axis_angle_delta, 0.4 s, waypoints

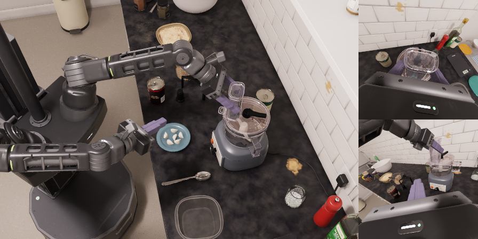R 534 98 311, 15 92 -37, 98 -18 -3, 0. L 700 311 310, 71 23 -67, 30 -95 -1, 68. Camera 978 -461 1325, -32 48 -81, 84 54 -1

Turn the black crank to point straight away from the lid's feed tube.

right position: 0.0 0.0 0.0; rotation: -0.88 0.46 -0.08 0.1; gripper: 0.0
left position: -0.2 0.6 -0.7; rotation: 0.00 0.00 -1.00 10.3; gripper: 5.8
